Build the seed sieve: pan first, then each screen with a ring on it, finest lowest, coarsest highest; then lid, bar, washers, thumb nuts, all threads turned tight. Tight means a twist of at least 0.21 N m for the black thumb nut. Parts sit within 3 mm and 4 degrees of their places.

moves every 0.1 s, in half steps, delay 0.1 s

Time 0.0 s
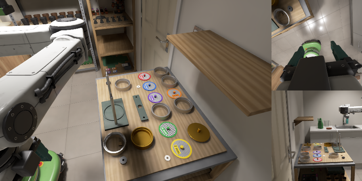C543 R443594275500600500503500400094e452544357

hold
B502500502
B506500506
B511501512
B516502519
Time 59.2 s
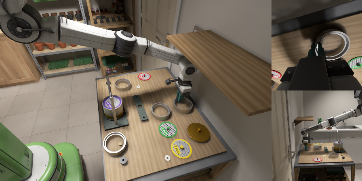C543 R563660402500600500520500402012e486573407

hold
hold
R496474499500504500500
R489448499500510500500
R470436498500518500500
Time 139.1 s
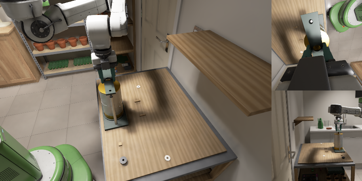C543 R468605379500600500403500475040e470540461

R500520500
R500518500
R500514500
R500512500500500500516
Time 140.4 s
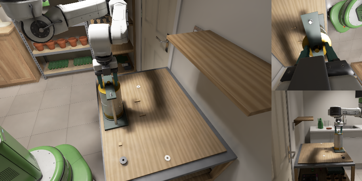C543 R468610379500600500403500475056e470543461

R519432480499500498500e506456486
R541436460e521458465
R561454442e536472444
R572474430500502500500e543486432
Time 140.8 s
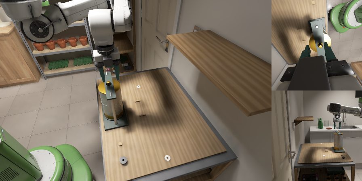C543 R474597374500600500403500475045e472536458

R579492424e546500425
R578504422e543508424
R579518424e540516420
R577530427500502500500e536524426
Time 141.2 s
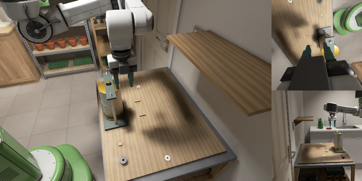C543 R492597356500600500403500476044e483535438

R572544430e532534427
R567558436499502498500e526538430
R564570439e521540434
R559576444
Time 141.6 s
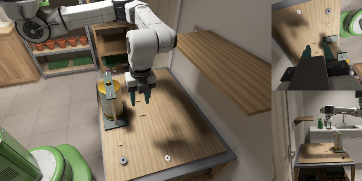C543 R505606344499600500403499477044e488541426

R554582448499502498500
R551586451
R549590453
R551590453499502498500e502552431
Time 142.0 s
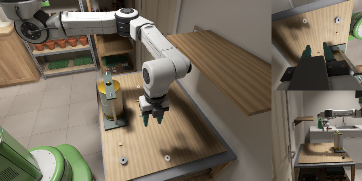C543 R516623333500600500402500478044e491552412

R549590453e497552428
R549588453e492552425
R547588458499502498500e487552425
R541582462
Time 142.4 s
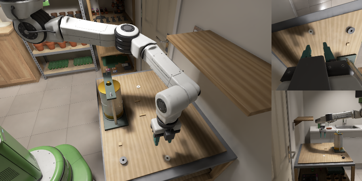C543 R528643322500600500402500479044e490565392

R531570471
R521556480
R510534491
R503514497
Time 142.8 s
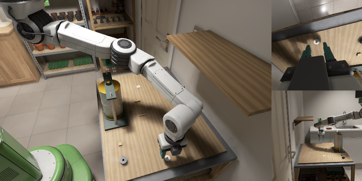C543 R532654317500600500402500479044e487572383

hold
hold
R500512500
R500524500
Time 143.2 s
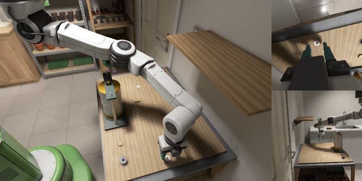C543 R533655317500600500402500480044e486573382

R498530499
R498528499
R500522500
R500514500
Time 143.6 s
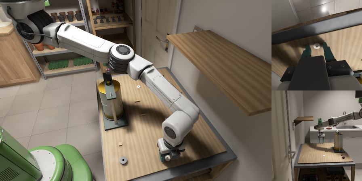C543 R532662317500600500402500480044e485577379

R500506500
hold
hold
R500498500501500502460
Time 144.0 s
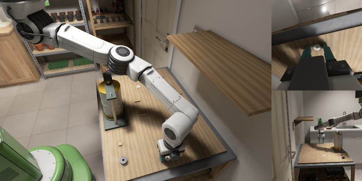C543 R533663317500600500402500480044e484578379

R500498500501500502460
R498500501500500500460
hold
R500500500
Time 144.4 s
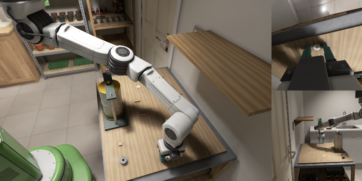C543 R532663317500600500402500480043e484578379

R499498498500500500462
hold
R500500500
hold
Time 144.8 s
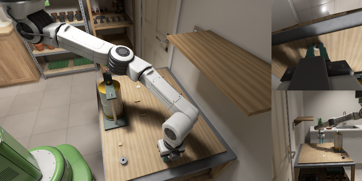C543 R533663317500600500402500480023e484578379

hold
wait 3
R496474501
R493446504e517464531
R483422515e524446556
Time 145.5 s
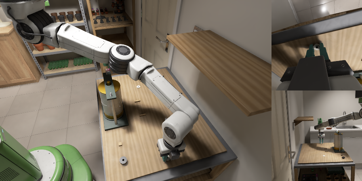C543 R532659317500600500402500480023e485577380

R468416526
R452414536501498502500
R441418541
R434422547e510450582
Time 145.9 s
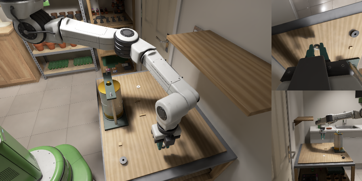C543 R524642323501600500402501479023e490566393

R431426550501498502500e504452582
R428430553e499454579
R428434553501498502500e496452574
R427436551501498502500
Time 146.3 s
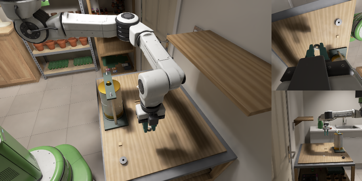C543 R510627333500600500402500478023e491556411

R425434552501498502500
R427432551
R428434553501498502500e483456559
R427434551e481452557
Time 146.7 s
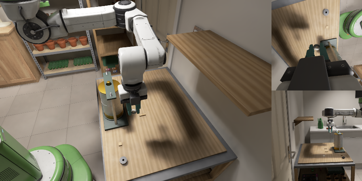C543 R495614344500600500403500477023e489547425

R427434551500498500500e478454554
R430436548500498500500e476460550
R436442547e476464548
R446462538e480476534
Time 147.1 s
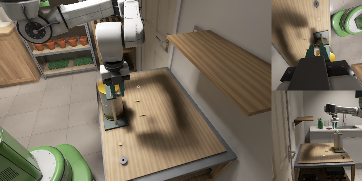C543 R480600355501600500403501475023e484537436

R458482528e486488525
R477494515
R493498506
hold
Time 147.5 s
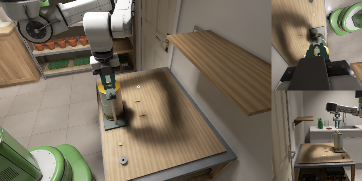C543 R473597360500600500403500475023e481534442

hold
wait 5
R499514498
R499530496
R499534498
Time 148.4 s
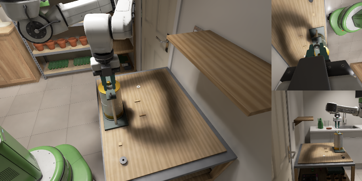C543 R473599360500600500403500475023e481535442

R500530500
R500526500
R499524498
R498520501
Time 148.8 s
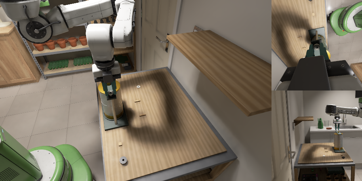C543 R473605360500600500403500475023e482539442

R500518500500500500516
hold
hold
R500500500
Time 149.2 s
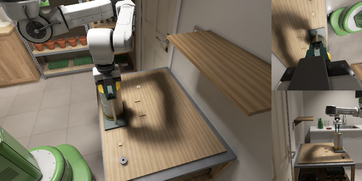C543 R473608360500600500403500475023e483541441

hold
hold
hold
hold
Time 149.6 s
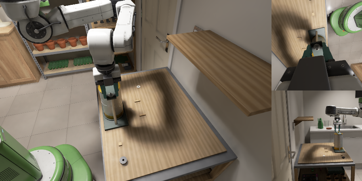C543 R473608360500600500403500475039e483541441

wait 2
R501476504500500500506e495480505
R506456513e488468518
R518460543e472476547
R529480575e454494575
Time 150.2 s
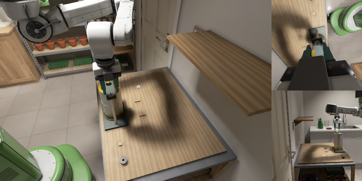C543 R475602364500600500403500475045e480537446

R534492594e441502593
R537498598500502500500e434506593
R540510599e432514585
R540520599e433514573
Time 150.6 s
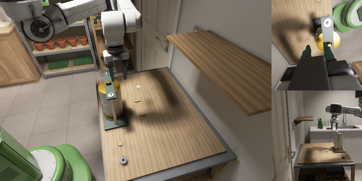C543 R481601381500600500403500476045e470538461

R536532594
R533544590502502499500
R532556585
R531564581500502500500
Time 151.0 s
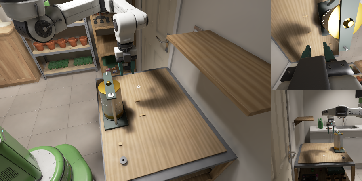C543 R489609401500600500403500477045e457543475

R529570575e459538530
R527574569
R526578565502502499500
R526580565
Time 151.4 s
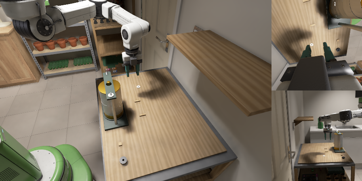C543 R496626418499600500402499478045e446554482

R526580565e476540511
R523582562499502498500e477538508
R521582554e483538505
R517578545
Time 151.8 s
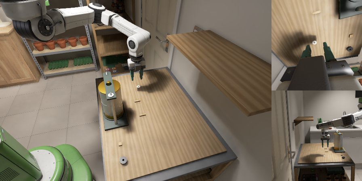C543 R500642430500600500402500479045e442560484

R510568530
R507554517
R502530508
hold
